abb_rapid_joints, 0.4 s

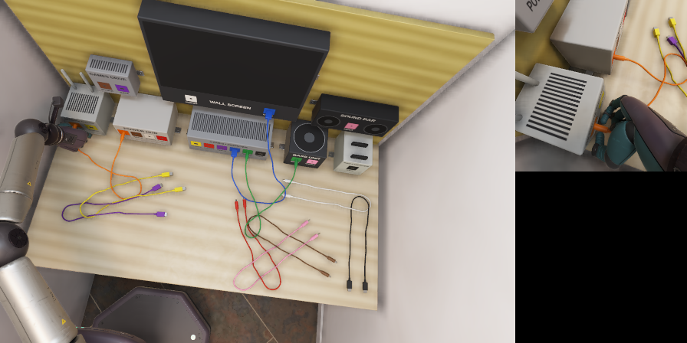R joints -35 69 -21 46 4 49 138, 747 299 54, 50 48 -72, -4 -82 -58, 8, tips 17 31 106, 18 61 108, 7 45 63, -10 43 56, -22 42 51. Torso joints 621. Base. Camera 310 -264 1158, 33 -6 -94, 12 -99 11
MoveAbsJ [-35.4,69.4,-21.1,46.1,4.3,49.0,137.9], vmax, fine, tool0;
g_MoveTo 7.6;
Set_thumb [16.5,30.7,106.2];
Set_index [18.3,61.4,108.1];
Set_middle [6.6,45.1,63.0];
Set_ring [-10.1,42.9,56.2];
Set_little [-22.0,41.6,50.9];
Set_torso [620.8];
Set_base [0.0,0.0,0.0];

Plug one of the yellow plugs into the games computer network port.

MoveAbsJ [-36.6,64.1,-20.9,54.1,3.8,46.8,135.7], vmax, fine, tool0;
g_MoveTo 7.0;
Set_thumb [16.9,31.4,105.5];
Set_index [18.1,62.9,108.0];
Set_middle [6.6,43.3,73.9];
Set_ring [-10.0,41.0,63.8];
Set_little [-21.1,39.7,57.1];
Set_base [-0.2,0.0,0.0];
